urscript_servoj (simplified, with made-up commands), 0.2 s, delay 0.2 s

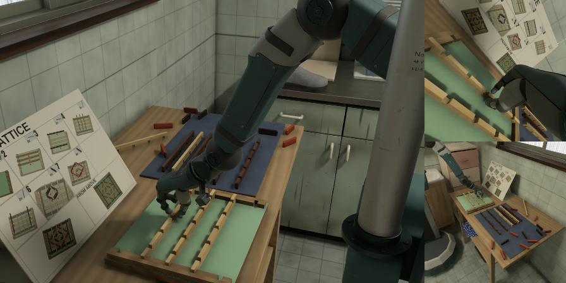R joints -79 56 99 -18 -14, 170 608 44, 17 8 -98, -1 100 8, 5, tips 15 32 124, 16 62 125, 6 42 70. Torso joints 694. Base. Camera -577 193 662, 82 35 -45, 40 -92 1
servoj([-1.3822, 0.9857, 1.7245, -0.3142, -0.2475])
rq_move(241)
set_thumb([0.015, 0.032, 0.124])
set_index([0.016, 0.062, 0.125])
set_middle([0.006, 0.042, 0.070])
set_torso([0.694])
set_base([0.000, 0.000, 0.0000])

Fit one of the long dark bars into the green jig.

servoj([-1.3832, 0.9535, 1.7418, -0.2995, -0.2469])
rq_move(240)
set_thumb([0.016, 0.032, 0.124])
set_index([0.016, 0.061, 0.125])
set_middle([0.006, 0.042, 0.073])
set_base([0.000, 0.000, -0.0006])
